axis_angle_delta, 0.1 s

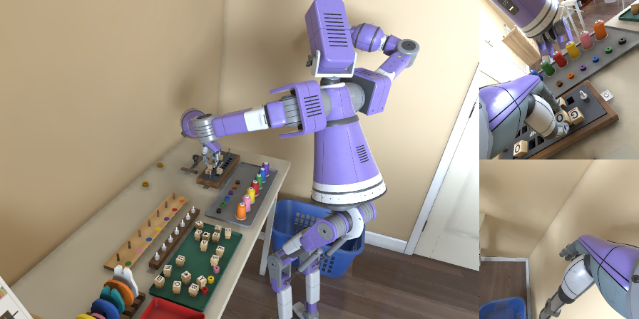R 452 -355 441, 0 0 -100, 100 0 0, 96, tips 15 -12 123, 21 106 124, 4 106 125, -13 107 122. L 434 261 61, 0 0 -100, 81 58 0, 8, tips 15 -29 124, 16 -61 126, 7 -45 63, -10 -42 56. Base. Camera -760 1061 893, 68 -55 -48, -59 -80 8

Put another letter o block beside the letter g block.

right position: 0.0 0.0 0.0
left position: 0.0 0.0 -0.6; gripper: 0.0; thumb: 0.2 -1.7 -0.5; index: 0.3 1.7 -0.6; middle: 0.0 0.0 0.0; ring: 0.0 0.0 0.0
base: 0.0 0.0 0.0
